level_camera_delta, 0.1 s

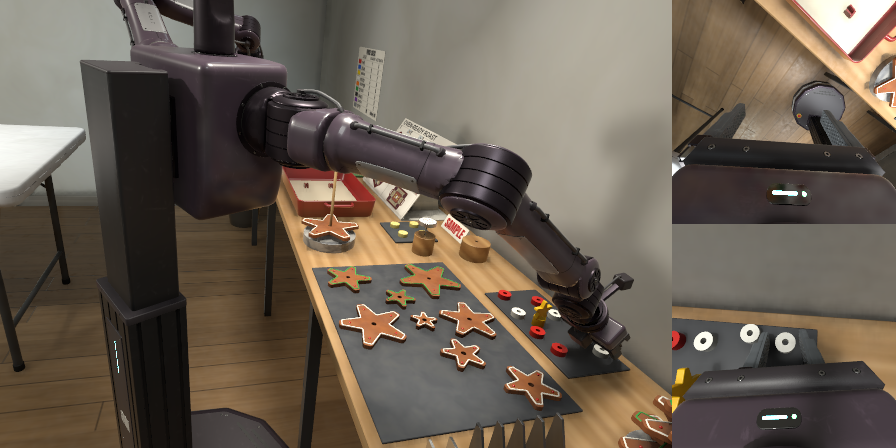R 599 528 711, 64 71 29, 42 0 -91, 42. L -251 300 1359, 0 100 0, 72 0 -69, 110. Base. Camera 555, 4 40 91, 100 -10 0

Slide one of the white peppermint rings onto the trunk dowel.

R500505500 L500500500 B500500500
